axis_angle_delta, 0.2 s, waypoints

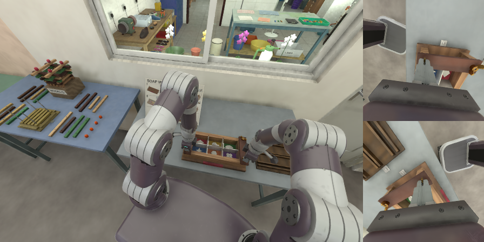R 453 -129 110, 0 0 -100, -99 10 0, 3. L 358 186 111, 0 0 -100, 97 23 0, 3. Base. Camera 9 37 843, 55 29 -78, 47 -88 0

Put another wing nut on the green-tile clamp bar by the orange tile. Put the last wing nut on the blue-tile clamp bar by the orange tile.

right position: 0.1 -0.1 -0.1; rotation: 0.00 0.00 -1.00 26.3; gripper: 0.0
left position: 0.0 0.0 -0.1; rotation: 0.00 0.00 -1.00 26.4; gripper: 0.0
base: 0.0 0.0 0.0
